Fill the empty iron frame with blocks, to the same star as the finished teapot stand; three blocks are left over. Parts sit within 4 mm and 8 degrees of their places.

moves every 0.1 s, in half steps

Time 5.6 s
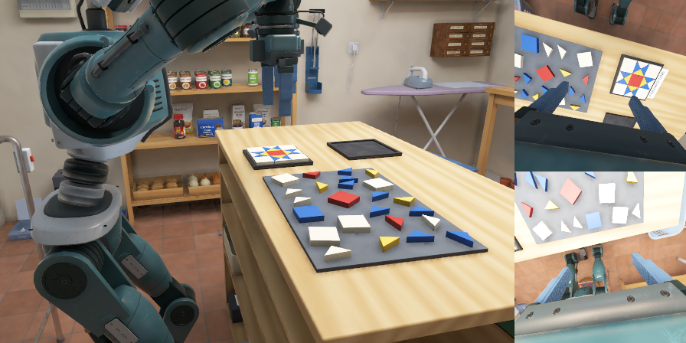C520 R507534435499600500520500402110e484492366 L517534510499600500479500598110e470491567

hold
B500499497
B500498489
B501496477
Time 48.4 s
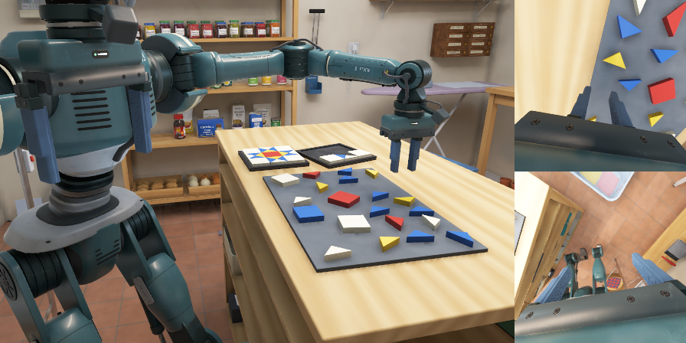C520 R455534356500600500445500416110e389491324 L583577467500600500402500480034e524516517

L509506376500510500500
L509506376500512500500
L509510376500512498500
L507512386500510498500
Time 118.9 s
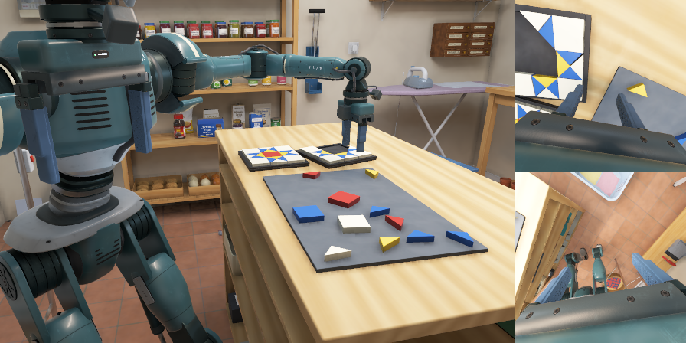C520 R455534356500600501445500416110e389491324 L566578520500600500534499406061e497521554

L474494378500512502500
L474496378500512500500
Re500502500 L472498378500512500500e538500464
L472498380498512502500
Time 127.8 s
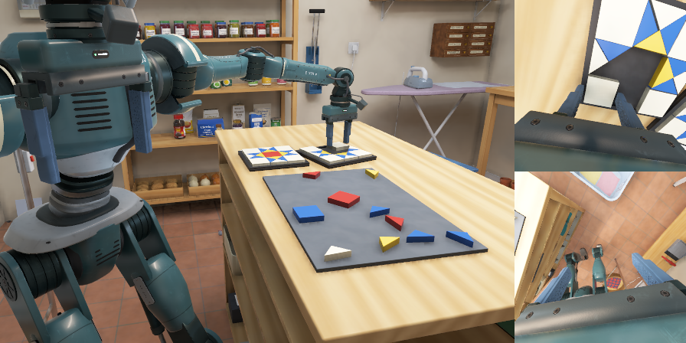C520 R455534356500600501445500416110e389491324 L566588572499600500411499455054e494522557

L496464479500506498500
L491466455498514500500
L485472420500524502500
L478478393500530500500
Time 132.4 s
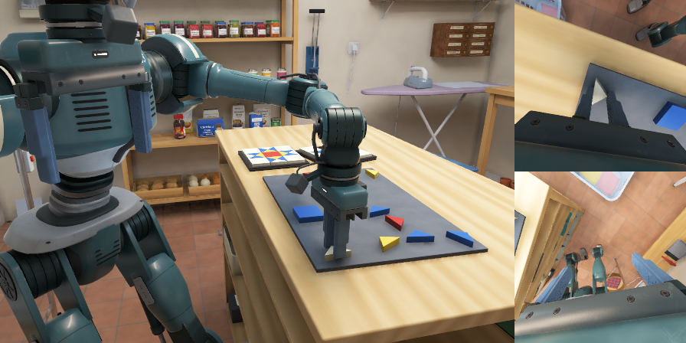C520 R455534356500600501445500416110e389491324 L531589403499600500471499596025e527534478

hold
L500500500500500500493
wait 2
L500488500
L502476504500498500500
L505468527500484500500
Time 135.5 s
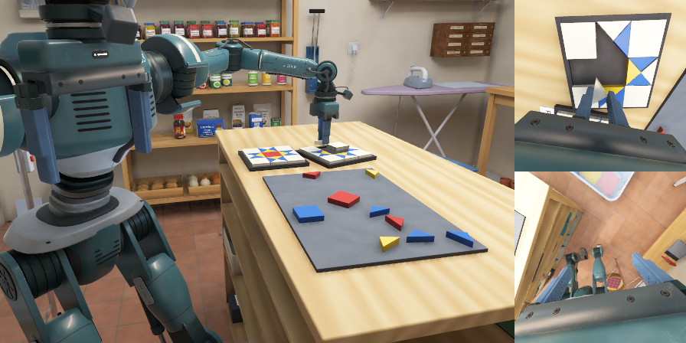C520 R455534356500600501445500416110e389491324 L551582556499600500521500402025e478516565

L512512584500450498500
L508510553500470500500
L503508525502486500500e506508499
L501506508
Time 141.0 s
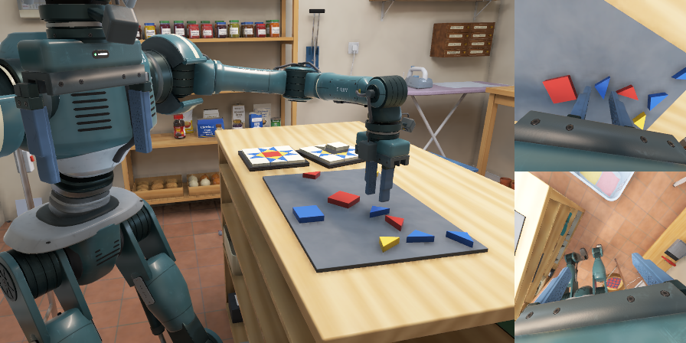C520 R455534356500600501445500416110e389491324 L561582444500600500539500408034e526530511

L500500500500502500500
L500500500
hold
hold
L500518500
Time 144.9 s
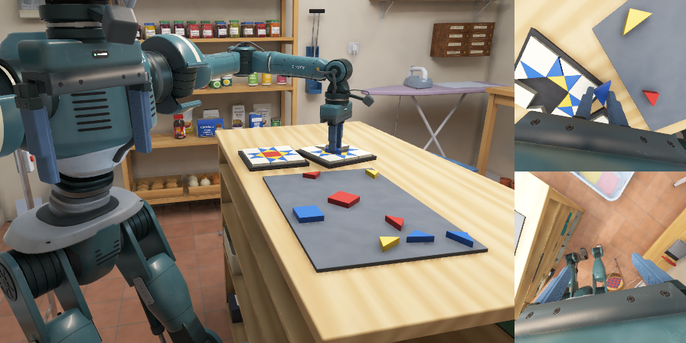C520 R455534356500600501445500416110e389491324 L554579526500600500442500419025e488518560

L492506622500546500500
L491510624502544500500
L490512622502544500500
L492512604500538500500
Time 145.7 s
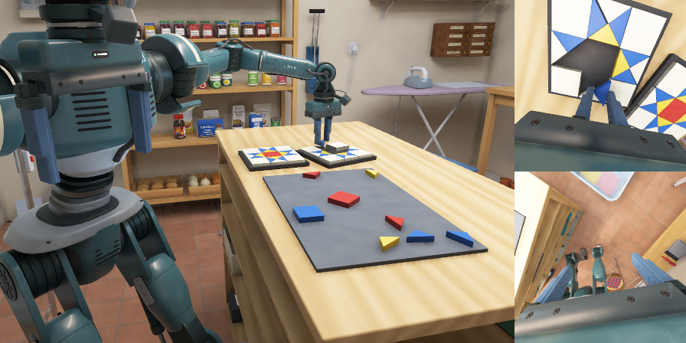C520 R455534356500600501445500416110e389491324 L552584564499600500411500455025e477516565

L500502500
hold
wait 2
L502504500
L502512500
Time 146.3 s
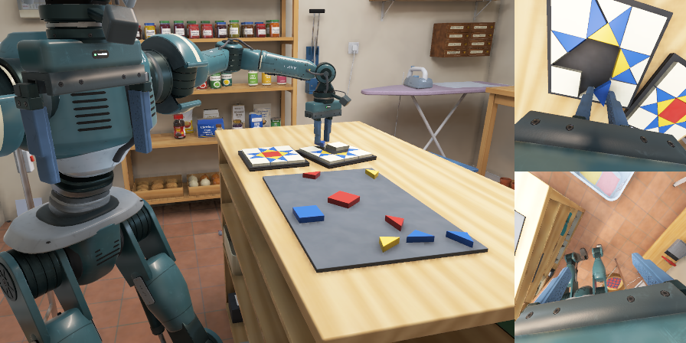C520 R455534356500600501445500416110e389491324 L552584564500600500411500455025e478516565

L502520500
L500524500
L496518502
L494508503
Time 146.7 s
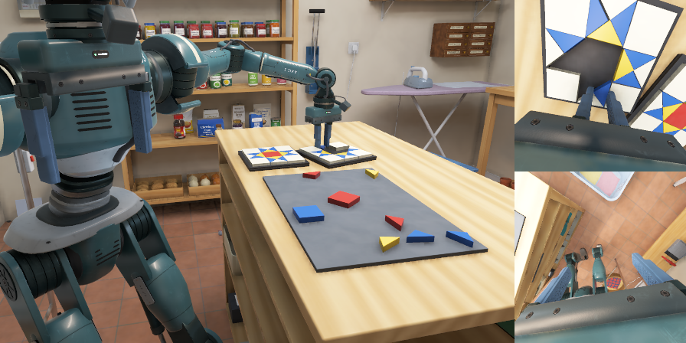C520 R455534356500600501445500416110e389491324 L552588564499600500411500455025e478516564

hold
hold
hold
L500500500500500500510
L500500500500500500506
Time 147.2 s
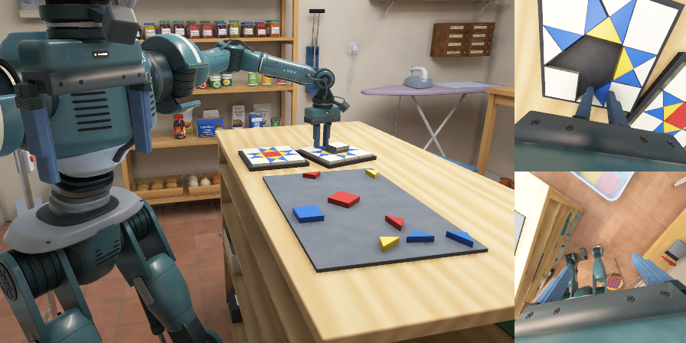C520 R455534356500600501445500416110e389491324 L551588564500600500411500455028e478516564

hold
hold
L500494500
L500482500
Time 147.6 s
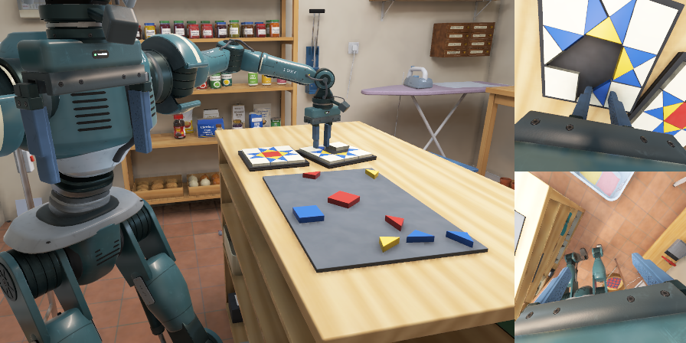C520 R455534356500600501445500416110e389491324 L551588564500600500411500455031e478516564

L501474490500504500503
L504468468500512500500
L509470437500524500500e504506498
L515474403500538500500e517512494
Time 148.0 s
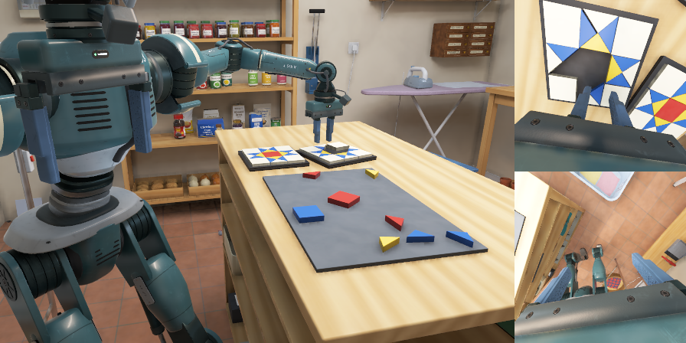C520 R455534356500600501445500416110e389491324 L552582558500600500407500463034e478516565

L518480379500546500500
L519484371500550500500
L519488371500550500500
L517492373500550502500
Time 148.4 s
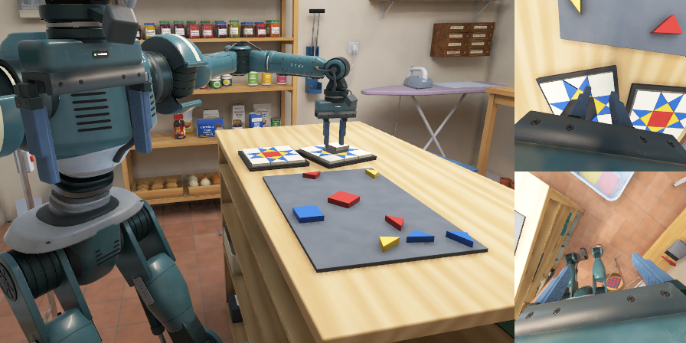C520 R455534356500600501445500416110e389491324 L555579535500600500400500493034e486518561

L517494373498550502500
L519494371498550500500
L519496371500550500500
L517498371500550500500
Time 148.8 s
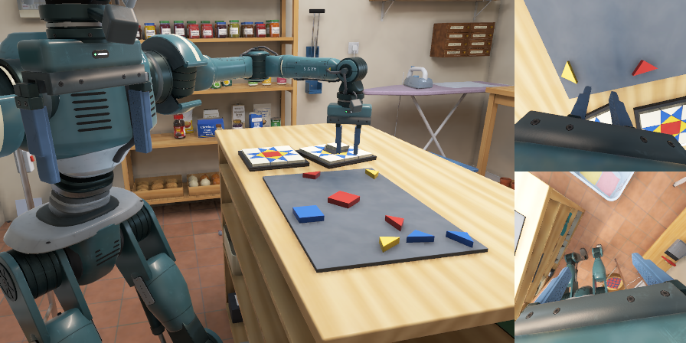C520 R455534356500600500445500416110e389491324 L560577505500600500406499533034e501523552

L519498373500550500500
L519498373498550500500e567512425
L519498373498550500500
L517500373500550500500
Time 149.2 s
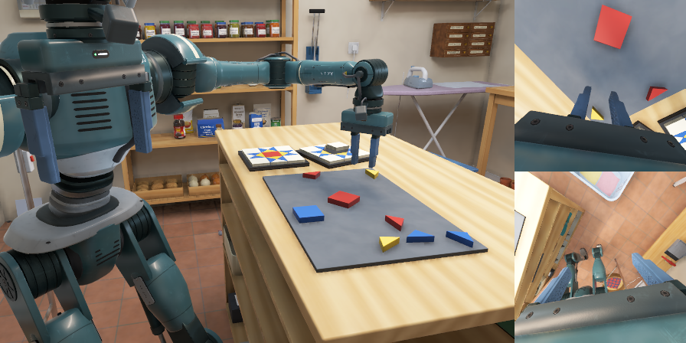C520 R455534356500600500445500416110e389491324 L563577482499600500421500561034e515526536

L517502371500550500500
L519504371500550498500
L519504371498550498500
L517506373498550498500
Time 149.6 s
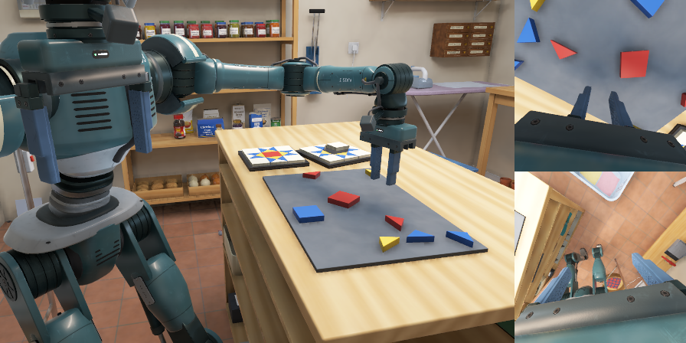C520 R455534356500600500445500416110e389491324 L567577451500600500452500588034e525528514

L519508373500550500500
L519510373500548500500
L518512383500544498500
L513514403500538498500
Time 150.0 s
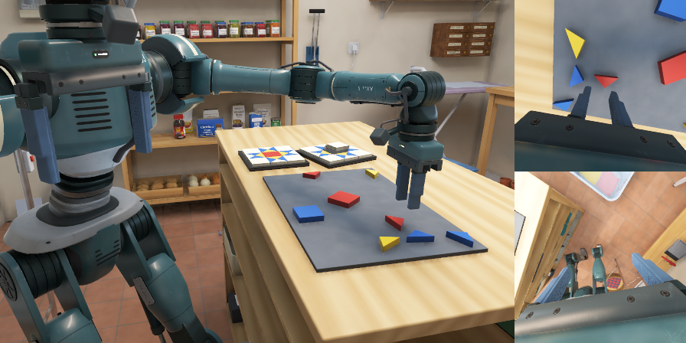C520 R455534356500600500445500416110e389491324 L570579428499600500482500598034e528528487

L510516435498526498500
L506514464498514498500
L505510489
L502504496500502500500
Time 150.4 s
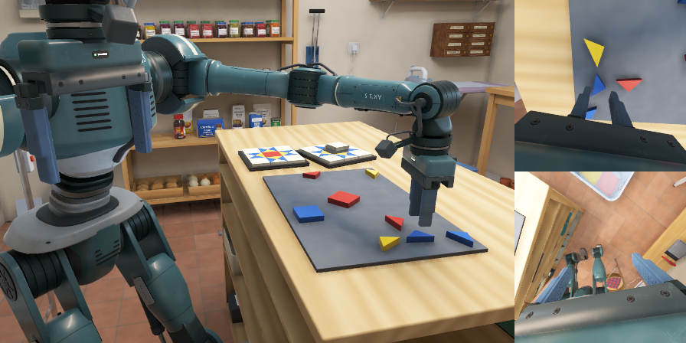C520 R455534356500600500445500416110e389491324 L572582416500600500498500600034e527529476

hold
hold
hold
hold
hold
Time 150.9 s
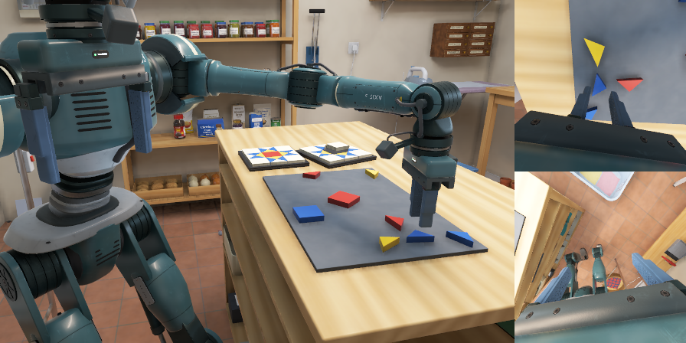C520 R455534356500600501445500416110e389491324 L572582416500600500499500600034e527529476

L500518500
L498536500
L498538500
L500524500
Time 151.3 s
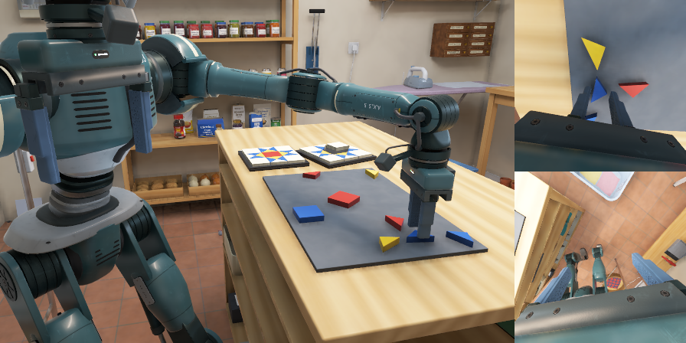C520 R455534356500600501445500416110e389491324 L572588416500600500499500600034e527531476

L500510500
L500504500
hold
L500500500500500500484
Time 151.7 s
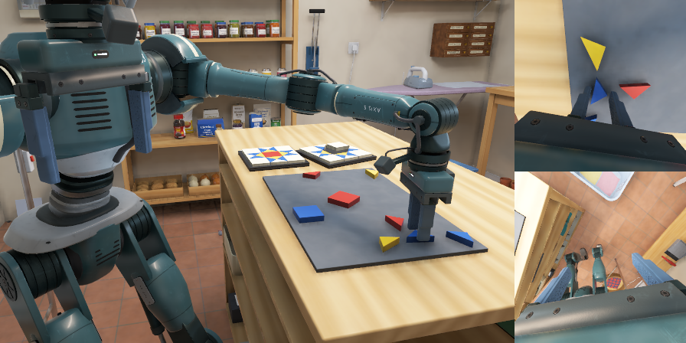C520 R455534356500600501445500416110e389491324 L572589416500600500499500600033e527532476

hold
hold
hold
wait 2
L500488500
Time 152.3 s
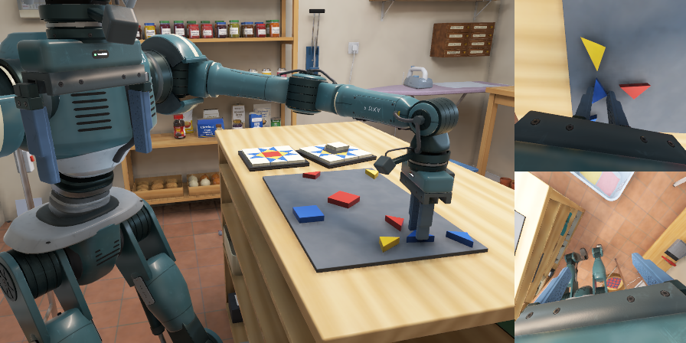C520 R455534356500600501445500416110e389491324 L572589416500600500499500600025e527532476

L500476504500496500500
L499468522500484500500
L500470548500466502500
L501474577500448502500
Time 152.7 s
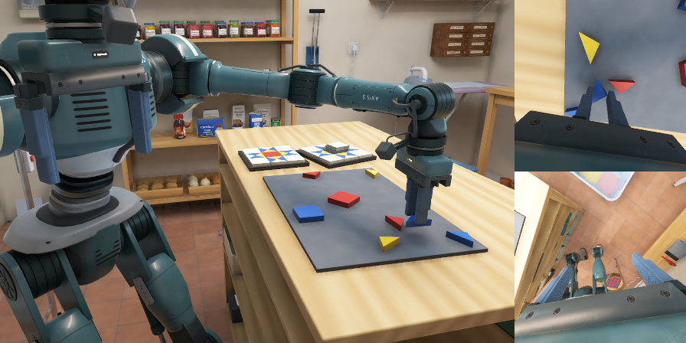C520 R455534356500600501445500416110e389491324 L572583420500600500487500599025e528530481

L499480597500434500500
L498486604500426500500
L498490606500424502500
L498492604500426502500
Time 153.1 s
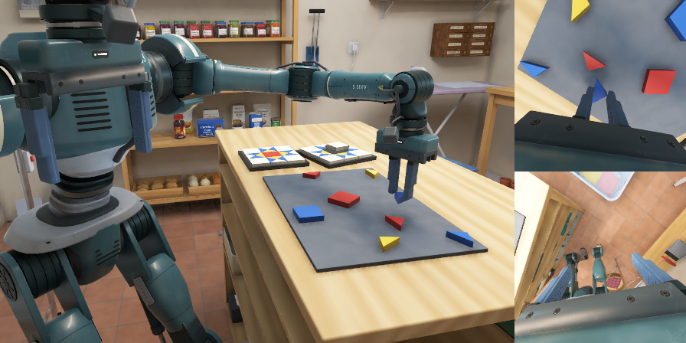C520 R455534356500600501445500416110e389491324 L572580441500600500440500580025e528529502

L499496607500426500500
L499496607500426500500
L499496607500426500500
L498498604500426502500
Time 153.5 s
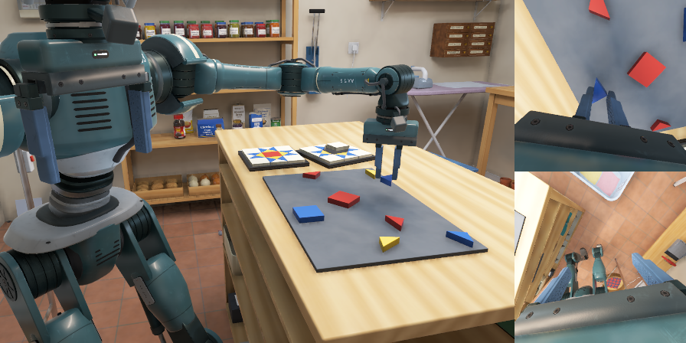C520 R455534356500600501445500416110e389491324 L572579466500600500405500532025e523529521

L498498604500426502500
L500498605500424500500
L499500607502426500500
L500500605502426500500
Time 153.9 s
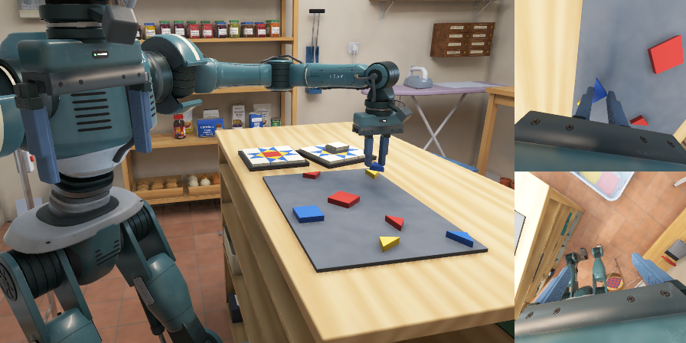C520 R455534356500600501445500416110e389491324 L571579489500600500402500478025e515527536

L500502605500426500500
L500502605500426500500
L499502607500426500500
L498502604500426500500
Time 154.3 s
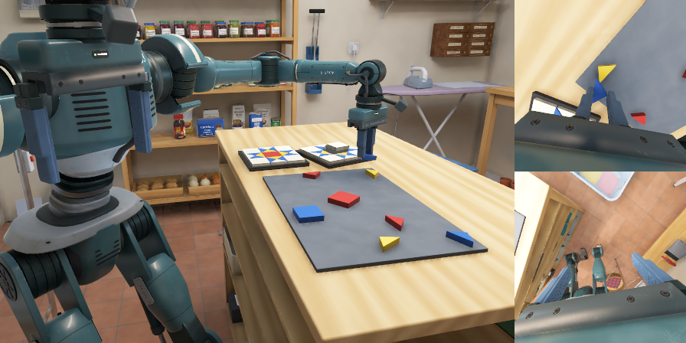C520 R455534356500600501445500416110e389491324 L571579511500600500428500430025e506525546

L498502604500426500500
L500504605500428500500
L500506605502428500500
L499506607502426500500
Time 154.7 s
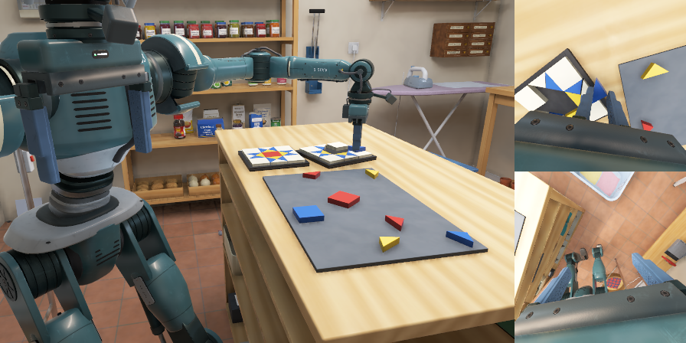C520 R455534356500600501445500416110e389491324 L571580533499600500474500403025e499523553

L499506607500426498500
L499508607500426498500
L498510602502428500500
L498510588502438500500
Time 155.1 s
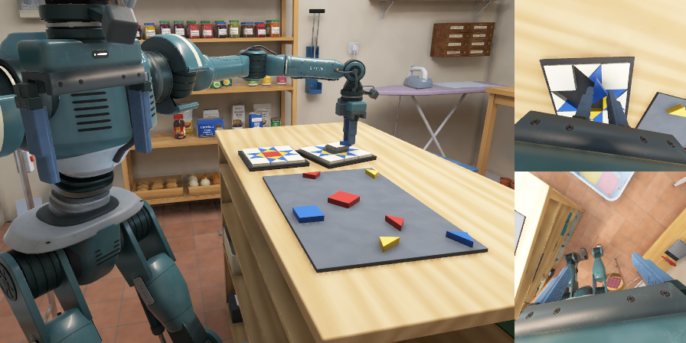C520 R455534356500600501445500416110e389491324 L571582552500600500521500402025e496521555

L500512570500452500500
L501512544500470498500
L502508520500484500500
L499504508502494500500
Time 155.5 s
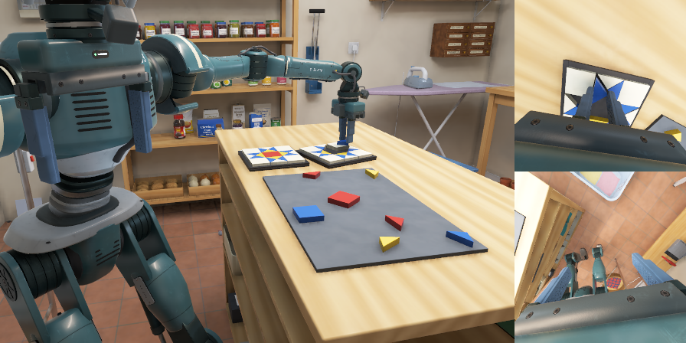C520 R455534356500600501445500416110e389491324 L571584563500600500546500411025e496521555

hold
hold
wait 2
L500506498498500500500
L498512498
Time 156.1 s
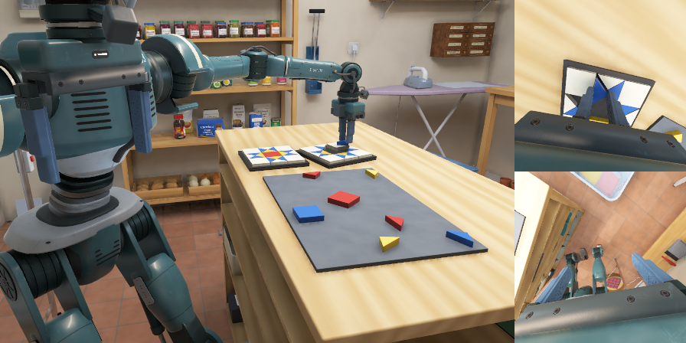C520 R455534356500600501445500416110e389491324 L571584563500600500546500411025e496521555

L498520498
L500522500
L502518500
L502508504
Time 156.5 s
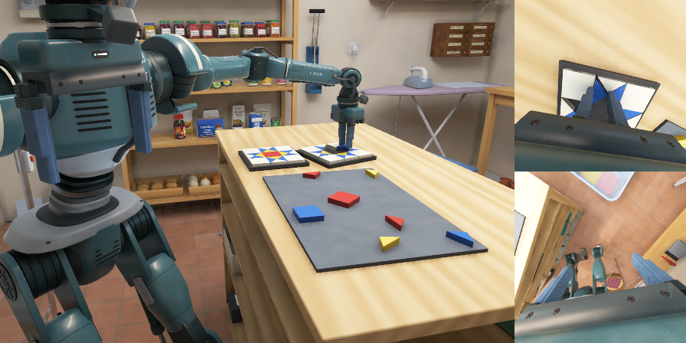C520 R455534356500600501445500416110e389491324 L571588563500600499546499411025e496522555

hold
hold
hold
L502500500500500502510
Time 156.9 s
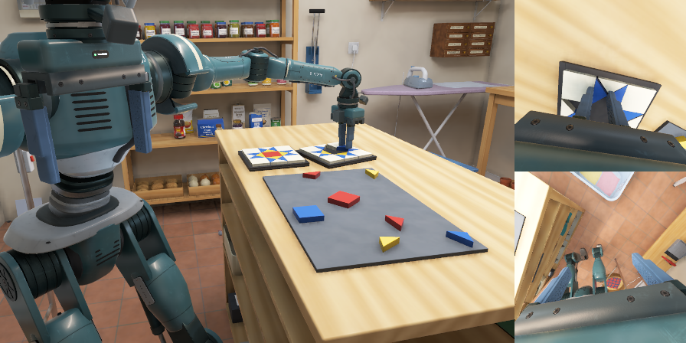C520 R455534356500600501445500416110e389491324 L571589563500600499546500411025e497522555

L502500500500500500506
hold
hold
L498494500
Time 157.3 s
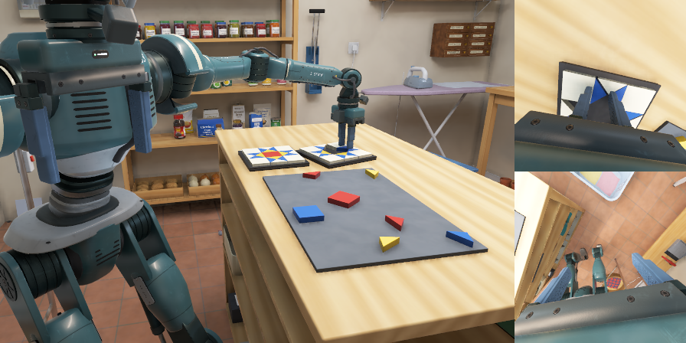C520 R455534356500600501445500416110e389491324 L571589563500600499546500411031e497522555

L498484500
L501472490500504500503
L505466474500510500500
L509468443500520500500
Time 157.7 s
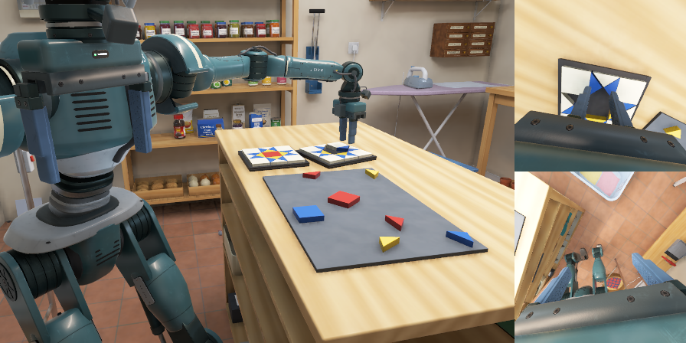C520 R455534356500600501445500416110e389491324 L571583559500600500541500409034e496521555

L513472411500530500500
L515476389500536500500
L516480381500538502500
L516486381500540502500
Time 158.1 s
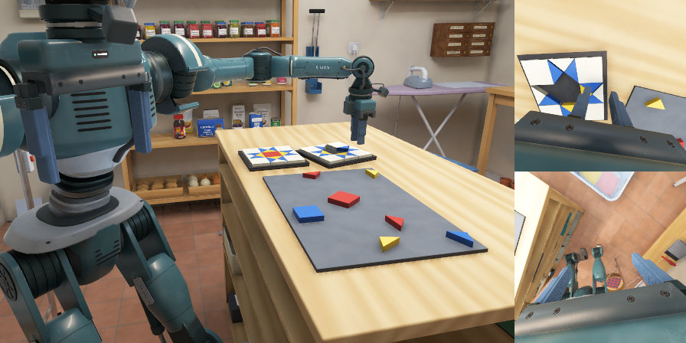C520 R455534356500600501445500416110e389491324 L574578536499600500516500401034e500523552

L516488381500540500500e538506468
L516490381498540500500e540504464
L516492381498538500500e543504457
L516494381500540500500
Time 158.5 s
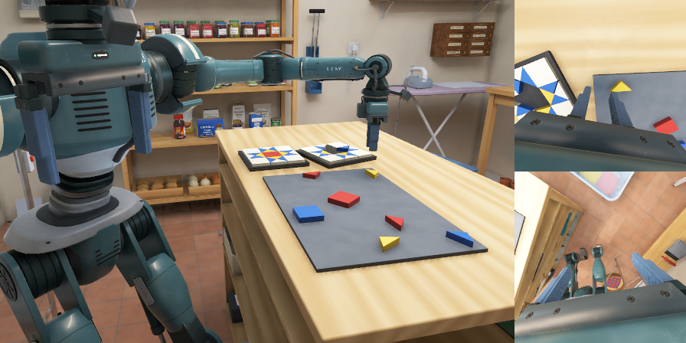C520 R455534356500600501445500416110e389491324 L578576511500600500487500401034e508524544

L516494381500540500500
L516496381500540500500
L518498381500538500500
L518500381500540500500
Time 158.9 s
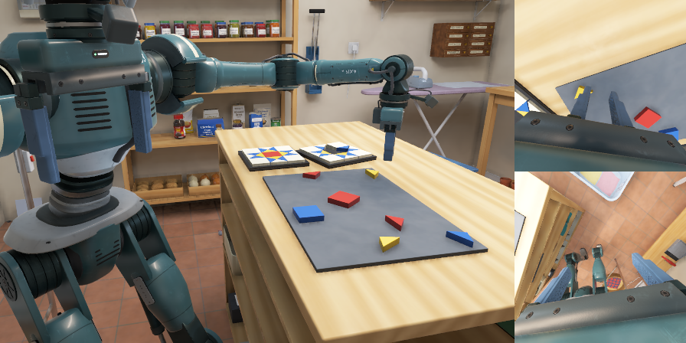C520 R455534356500600500445500416110e389491324 L581575486499600500459500409034e518526531

L516500381500540500500
L516500383500540498500
L516502381500540498500
L516506381500540500500
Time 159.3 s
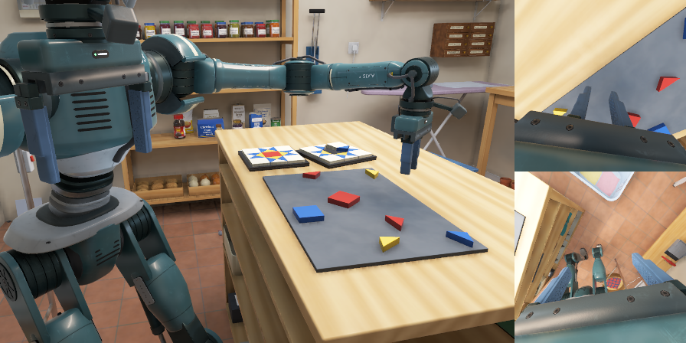C520 R455534356500600500445500416110e389491324 L585575461500600500434500425034e526527512

L516508381498538500500
L515514393500534498500
L512520415500528498500
L509518445500518500500
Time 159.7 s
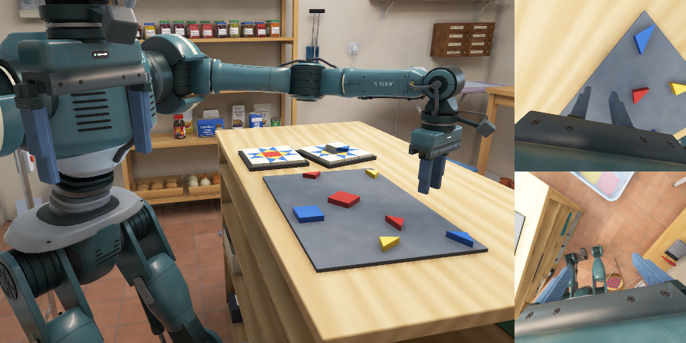C520 R455534356500600501445500416110e389491324 L587579441500600500419500442034e529527490

L505508476498508500500
hold
hold
hold
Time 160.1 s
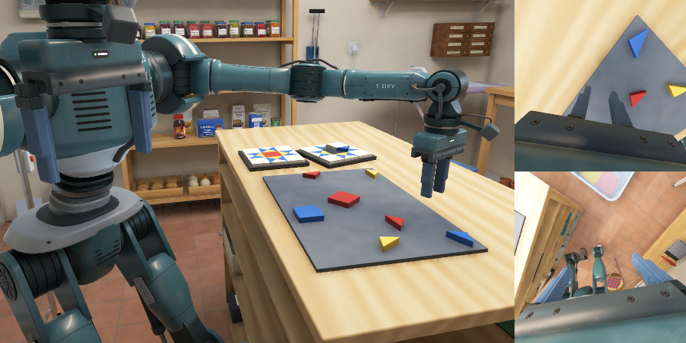C520 R455534357500600501445500416110e389491324 L588579439500600500418500443034e528527486

B502498500
B508492500
B516483500
B523476500
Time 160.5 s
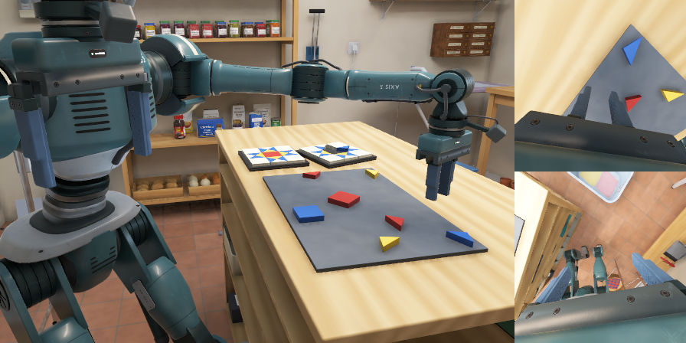C520 R455534353500600500445500416110e390491320 L588579436500600499418499443034e529527482

B528471500
B529470500
B527472500
B521478500
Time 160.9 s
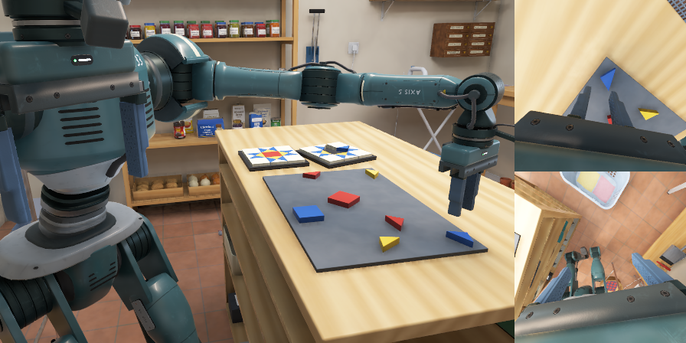C520 R459534335500600501445500416110e393491303 L592579418500600500418500443034e533527465

B514486500
hold
hold
hold
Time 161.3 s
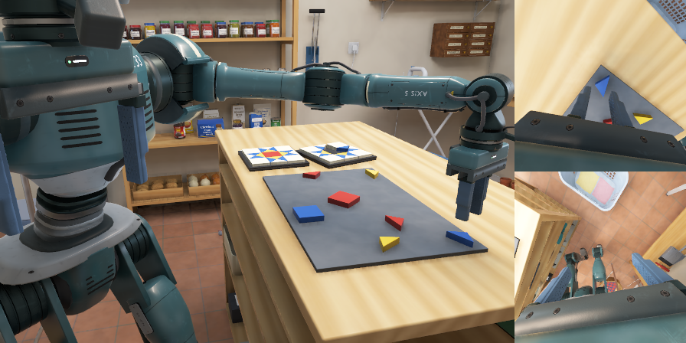C520 R460534331500600501445500416110e394491298 L593579413500600500418500443034e534527460

hold
hold
hold
hold
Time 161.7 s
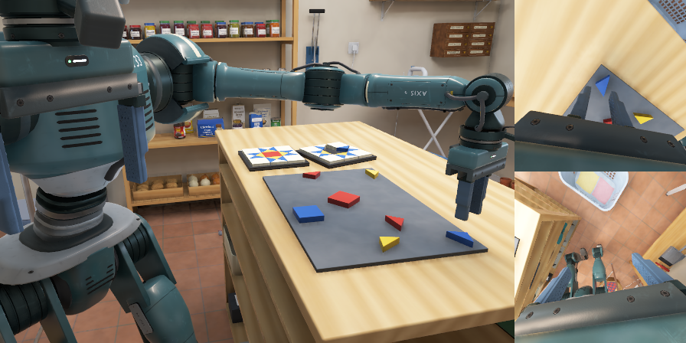C520 R460534331500600501445500416110e394491298 L593579414500600500418500443034e534527461

L498530500
L496558498500502502500
L498554498
L500530498
